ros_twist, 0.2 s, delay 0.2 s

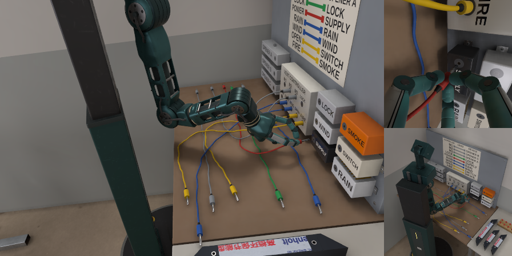R 444 -248 66, 80 -39 -46, 19 -57 80, 11, tips 0 -15 152, 9 5 150, -14 8 153. Base. Camera -55 -872 605, 21 83 -52, 94 -31 -11

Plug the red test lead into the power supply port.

twist: {linear: {x: 0.015, y: 0.000, z: 0.003}, angular: {x: 0.04, y: 0.13, z: -0.21}}
gripper: {position: 0.000}
thumb: {thumb_x: 0.000, thumb_y: 0.000, thumb_z: 0.000}
index: {index_x: 0.000, index_y: 0.000, index_z: 0.000}
middle: {middle_x: 0.000, middle_y: 0.000, middle_z: 0.000}
cmd_vel: {linear: {x: 0.000, y: 0.000}, angular: {z: 0.00}}
